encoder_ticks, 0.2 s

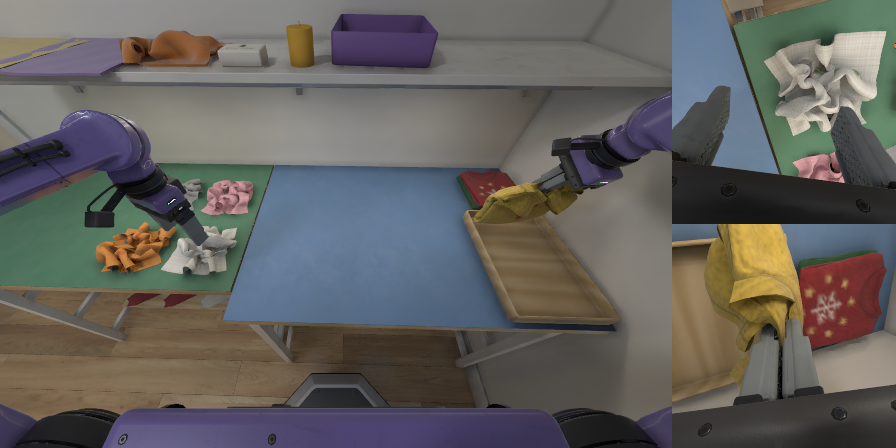R joints 156 75 35 90 -50 -92 122, 539 -490 206, 38 4 -92, 92 8 39, 7. L joints 156 67 36 114 -31 -110 47, 430 332 172, 0 0 -100, 42 91 0, 85. Torso joints 604. Base. Head 0 50. Camera 127 0 555, 64 0 -77, 0 -100 0
3823,2898,2447,3076,1480,999,3432,7,3825,2811,2455,3348,1694,796,2579,85,604,0,0,2048,2048,2617

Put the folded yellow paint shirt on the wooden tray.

3822,2902,2432,3045,1445,1021,3462,4,3825,2812,2455,3348,1694,796,2580,85,604,0,0,2048,2048,2617
